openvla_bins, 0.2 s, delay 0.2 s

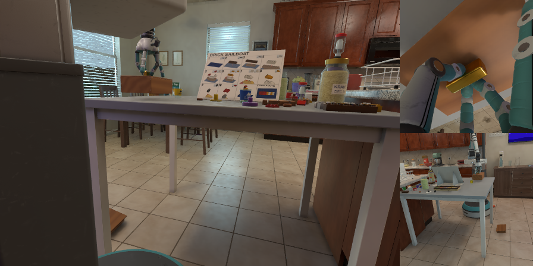R -241 -277 943, -4 98 21, -96 -10 27, 12, tips 0 -16 146, 100 -33 140, 7 11 146, -7 11 146, -89 -29 145. Base. Camera 888, 3 -98 -21

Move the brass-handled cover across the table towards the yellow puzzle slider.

158 132 114 128 128 128 14 128 128 128 128 128 128 128 128 128 127 128 128 128 128 128 128 128 128
